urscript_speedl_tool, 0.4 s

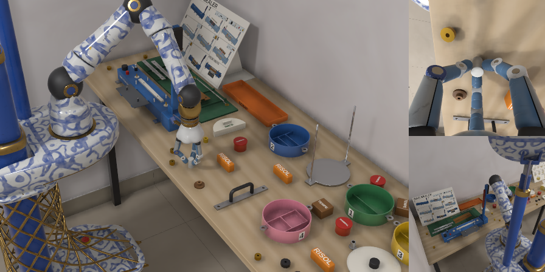R -50 1211 1575, 0 100 0, 98 0 19, 18, tips 0 -17 147, 15 9 147, -15 9 147. Base. Camera 1245, 0 58 82, 100 0 0

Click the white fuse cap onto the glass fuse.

speedl(in_tool([0.000, 0.000, -0.049, 0.00, 0.00, 0.00]), a=5)
rq_move(253)
set_thumb([0.000, 0.017, -0.010])
set_index([-0.020, -0.012, -0.013])
set_middle([0.018, -0.011, -0.010])
set_base([0.000, 0.000, 0.000])
